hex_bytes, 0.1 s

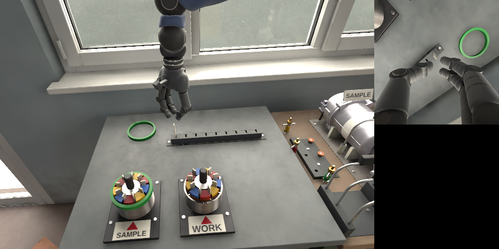R -62 458 628, -5 100 -1, -75 -3 66, 14, tips 0 -19 176, 15 17 178, -15 18 178. Base. Camera 593, -2 63 77, 100 4 0

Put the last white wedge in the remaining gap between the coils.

8117FA83C800800800E97800800800800800800800800800800800800
